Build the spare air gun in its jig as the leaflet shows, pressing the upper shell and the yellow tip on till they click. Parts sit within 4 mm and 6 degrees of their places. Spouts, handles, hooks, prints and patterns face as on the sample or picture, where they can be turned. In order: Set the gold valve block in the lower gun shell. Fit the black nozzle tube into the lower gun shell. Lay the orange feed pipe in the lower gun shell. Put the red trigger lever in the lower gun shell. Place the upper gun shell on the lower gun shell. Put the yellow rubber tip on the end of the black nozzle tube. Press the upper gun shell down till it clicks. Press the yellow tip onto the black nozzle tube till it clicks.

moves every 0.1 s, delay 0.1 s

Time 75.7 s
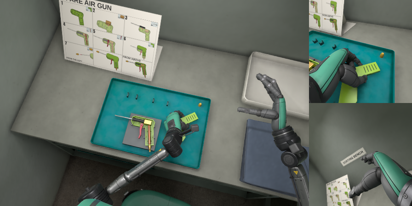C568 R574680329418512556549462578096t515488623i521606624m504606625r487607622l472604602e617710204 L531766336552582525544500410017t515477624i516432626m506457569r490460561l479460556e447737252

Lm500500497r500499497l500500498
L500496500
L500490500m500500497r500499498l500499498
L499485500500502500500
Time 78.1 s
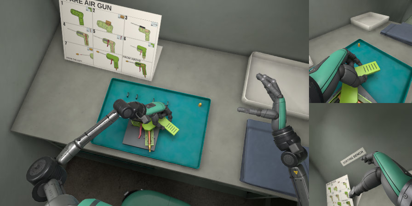C568 R574680329418512556549462579096t515488623i521606624m504606625r487607622l472604602e617710204 L509752328540582459428500431018t516477624i515432626m506455562r490457556l478458550e413711272

L488500496500520500500
L488500496500520500500
L488501496500520500500
L487501496500519500500
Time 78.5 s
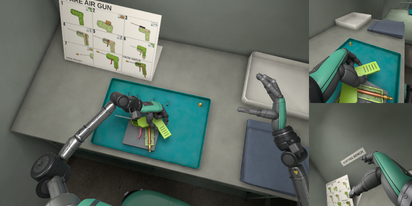C568 R574680329418512556549462578096t515488623i521606624m504606625r487607622l472604602e617710204 L503752326527582449412501453018t515476624i515432626m506455562r490457556l478458550e416711275

L488501495500519500500
L488502495500519500500
L488503496500519500500
L489503496500517500500
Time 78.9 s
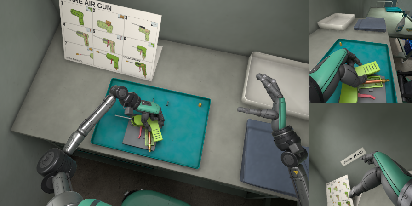C568 R574680329418512556549462578096t515488623i521606624m504606625r487607622l472604602e617710204 L498753324513582444402501479018t515476624i515432626m506455562r490457556l478458550e421711279

L491503497500515501500
L492504497500511501500
L492504497
L494503497500502500500
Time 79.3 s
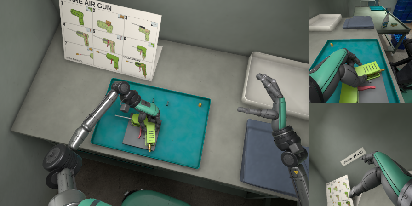C568 R574680329418512556549462579096t515488623i521606624m504606625r487607622l472604602e617710204 L494754323504582443400500494018t515476624i515432626m506455562r490457556l478458550e424711282

hold
L499500499
hold
L500500500
L500501500502500500500
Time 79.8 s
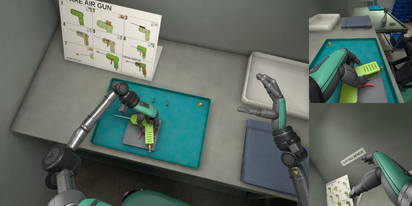C568 R574680329418512556549462579096t515488623i521606624m504606625r487607622l472604602e617710204 L493755322503582443400501495018t515476624i515432626m506455562r490457556l478458550e423711281

L500502499506500500500
L499503498507501500500
L499504498
L500505499502500500500
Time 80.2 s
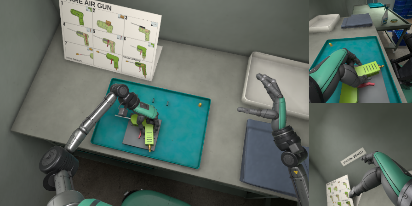C568 R574680329418512556549462578096t515488623i521606624m504606625r487607622l472604602e617710204 L493756322503586449400501496018t515476624i515432626m506455562r490457556l478458550e421711280

L500505500
L500504500
hold
L500501500
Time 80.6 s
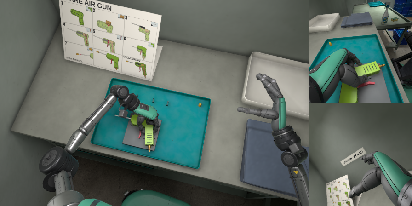C568 R574680329418512556549462579096t515488623i521606624m504606625r487607622l472604602e617710204 L493758322503586449400501496018t515476624i515432626m506455562r490457556l478458550e421711279

hold
L500500500
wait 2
Lt501493499i501507499
Lt501500500i500501500
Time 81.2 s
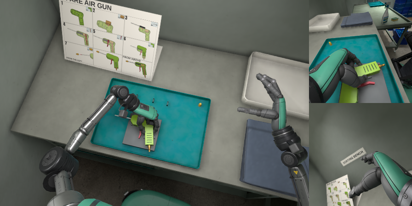C568 R574680329418512556549462579096t515488623i521606624m504606625r487607622l472604602e617710204 L493758322503586449400501496018t515476624i515432626m506455562r490457556l478458550e421711279

Lt500501500i500499500
Lt500502500i500498500
Lt500502500i500498500
Lt500502500i500497500
Lt500503500
Lt500501500i501497500m500501505r500502504l500501503
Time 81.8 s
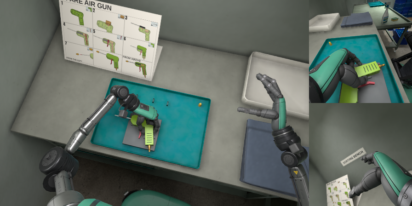C568 R574680329418512556549462579096t515488623i521606624m504606625r487607622l472604602e617710204 L493758322503586449400501496024t515480624i514428626m506455562r490457556l478458550e421711279

Lm500502507r500501503
Lt500499500i500500499m500502508r500502507l501502506
Lm500500507r500501504l501501503
L501498500m500500505l500500502
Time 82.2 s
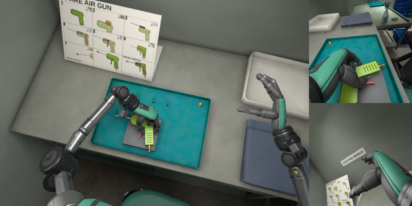C568 R574680329418512556549462579096t515488623i521606624m504606625r487607622l472604602e617710204 L493758322503586449400501496023t515480624i515427625m506457570r490459562l478460556e421711279

L501495500r500500502l501501503
L501491499m500500502r500500502
L500490499r500500502l501501503
L500490500r500500502
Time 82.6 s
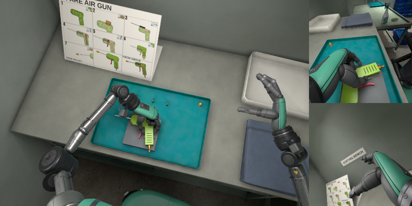C568 R574680329418512556549462579096t515488623i521606624m504606625r487607622l472604602e617710204 L493755322503586449400501496023t515480624i515427625m506457574r490460564l479461558e421711280

L499493501r500500502
L499496500l500500501
hold
hold
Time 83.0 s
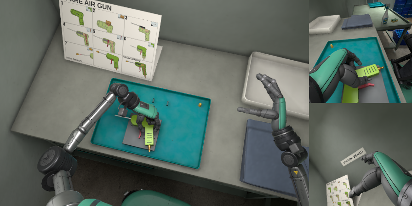C568 R574680329418512556549462579096t515488623i521606624m504606625r487607622l472604602e617710204 L493753322503586449400501496023t515480624i515427625m506457574r490460566l479461560e420710280

hold
L501495500501500500500t500499500i500501500
L504490501503501499500t500492499i501506499m500500499r500500499l500500499
L510488505507502499500t500498500i500501500m500499500r500501500l500499500
L517490508512503498500t500495499i501504500r500501500e503496506
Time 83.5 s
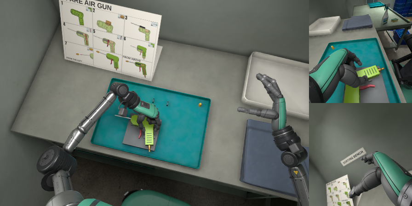C568 R574680329418512556549462579096t515488623i521606624m504606625r487607622l472604602e617710204 L495751323503588453400502497017t515475624i515430625m506457573r490460565l479461559e420709280

L524493511516504497500t501487497i502513498m500500498r500500498l500499498
L526497513518504497500t500499500i500500501m500500501r500499500l501500500
L528499513519504497500t500492498i500508498m500500499r500499499l500500499
L528500513520504497500t499508502i498493501m500500502r500500502l500500501
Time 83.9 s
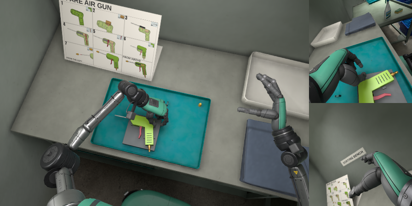C568 R574680329418512556549462578096t515488623i521606624m504606625r487607622l472604602e617710204 L505749329504597476400505503010t516470623i516434625m507456573r490460565l479461559e424709283

L529500513520505497500r500500501l500500501
L529500514520505497500
L528500514520504497500
L528500513519504497500
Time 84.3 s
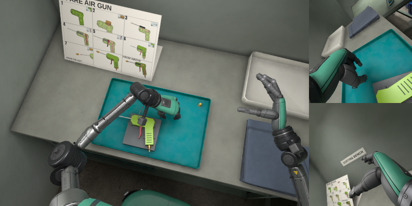C568 R574680329418512556549462578096t515488623i521606624m504606625r487607622l472604602e617710204 L517750336507600503401507512017t515476624i515431625m507456575r490460566l479461560e429711284

L528500513519504497500
L528500513520505497500
L528501513520505497500
L528502514520504497500
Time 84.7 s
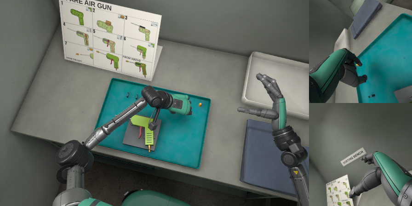C568 R574680329418512556549462578096t515488623i521606624m504606625r487607622l472604602e617710204 L529750342512595530402506521018t515476625i515431625m507456575r490460566l479461560e435712285

L528503513519504497500
L527504513519504497500
L526507513519505497500
L525510513519505497500
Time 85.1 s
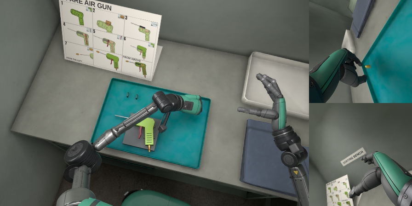C568 R574680329418512556549462578096t515488623i521606624m504606625r487607622l472604602e617710204 L542752350519581555404503529018t515476625i515431625m507456575r490460566l479461560e441715285

L521512510517504497500
L516513508514503498500
L511512506509502498500
L508510504
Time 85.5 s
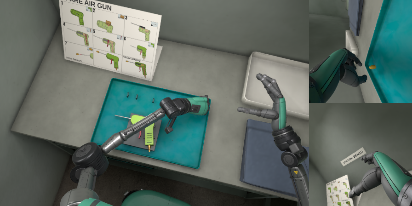C568 R574680329418512556549462578096t515488623i521606624m504606625r487607622l472604602e617710204 L548756353523571567406500533018t515476625i515431625m507456575r490460566l479461560e446717284

L504506502
hold
hold
hold
L500505500
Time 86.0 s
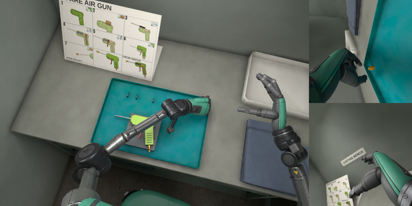C568 R574680329418512556549462578096t515488623i521606624m504606625r487607622l472604602e617710204 L549757354524570567406500533018t515476625i515431625m507456575r490460566l479461560e447717284

L500510500501499500500
L500516499
L500517499
L500515500
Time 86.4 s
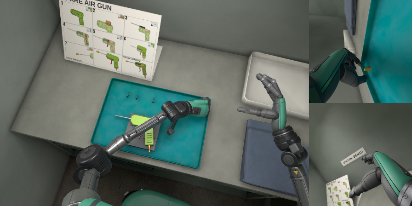C568 R574680329418512556549462579096t515488623i521606624m504606625r487607622l472604602e617710204 L549763354523569568405500532018t515476625i515431625m507456575r490460566l479461560e448719283

L500510500
L500505500
hold
hold
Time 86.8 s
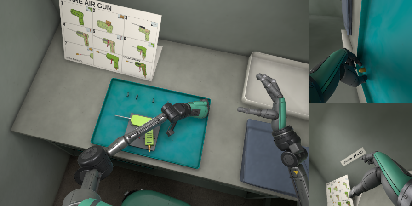C568 R574680329418512556549462578096t515488623i521606624m504606625r487607622l472604602e617710204 L549766354523569568405500532018t515476625i515431625m507456575r490460566l479461560e449719282

hold
Lt500494500i500504500
hold
Lt500494500i500504500
Lt500495500i500504500
Lt500496500i500504500
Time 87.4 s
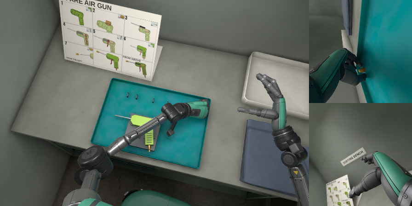C568 R574680329418512556549462578096t515488623i521606624m504606625r487607622l472604602e617710204 L549766354523569568405500532009t515470625i515435625m507457575r490460566l479461560e449719282

Lt500495500i500504500
Lt500495500i500504500
Lt500495500i501504500
Lt500495500i501505500
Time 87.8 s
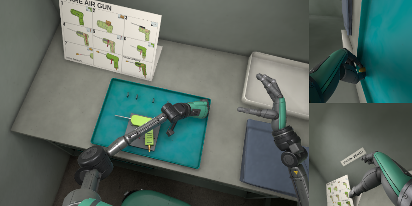C568 R574680329418512556549462578096t515488623i521606624m504606625r487607622l472604602e617710204 L549766354523569568405500532003t515465625i515438625m507457575r490460566l479461560e449719282

Lt500497499i500503499
Lt501492497i501508497m500500498r500500498l500500498
Lt502487495i502512495m500500497r500500497
Ll501500497
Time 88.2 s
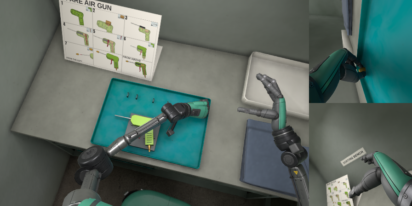C568 R574680329418512556549462578096t515488623i521606624m504606625r487607622l472604602e617710204 L549766354523569568405500532001t515464625i516440625m507456574r490460565l479460559e449719282

Lt501487495i502512496m500500497r500500497
Lm500500497r500500497l501499498
Lt501488496m500500497l500500498
Lm500500497r500500497l500500498
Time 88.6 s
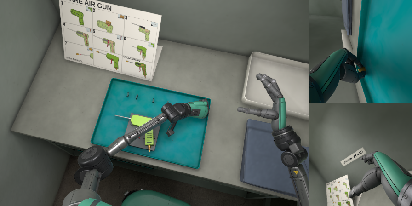C568 R574680329418512556549462578096t515488623i521606624m504606625r487607622l472604602e617710204 L549766354523569568405500532000t515463624i516440625m507456570r490460562l479460556e449719282

L500496500
L500489500t502488496m500500497r500500497l500499498
L499481500498498501500
L497476500495494502500m500500497r500499498l500499498
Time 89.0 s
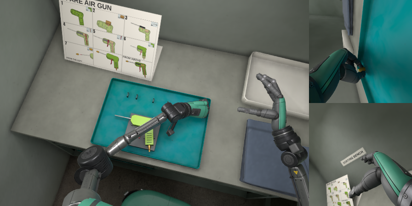C568 R574680329418512556549462579096t515488623i521606624m504606625r487607622l472604602e617710204 L549763354523570568405500532000t515463624i516440625m507456567r491460559l479460554e448719283

L492474500491490503500
L485474499488487503500m500500497r499499499l500499498
L479478499487486503500
L474484498487485502500m500499498r499499499
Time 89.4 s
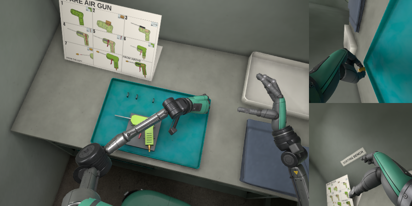C568 R574680329418512556549462578096t515488623i521606624m504606625r487607622l472604602e617710204 L543752353509580559401500515000t515463624i516440625m507456563r490459557l478458551e446717284

L471489498487485501500
L470493498486486501500
L470496498486486500500r500498499
L470498498487485499500
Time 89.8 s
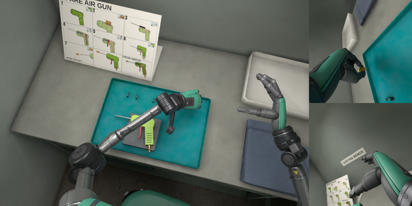C568 R574680329418512556549462579096t515488623i521606624m504606625r487607622l472604602e617710204 L531749352498590543400500495000t515463624i516440625m507455562r490458556l478458551e440716284

L468500498487485499500
L468499498487486498500
L468499498486486497500
L468499499487485497500
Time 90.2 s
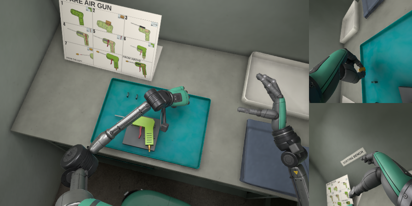C568 R574680329418512556549462579096t515488623i521606624m504606625r487607622l472604602e617710204 L519749350494596527403500477000t515463624i516440625m507455562r490457556l478458551e433716281

L469499498487485496500
L469500498487486495500
L467500498488486495500
L467500498488486495500
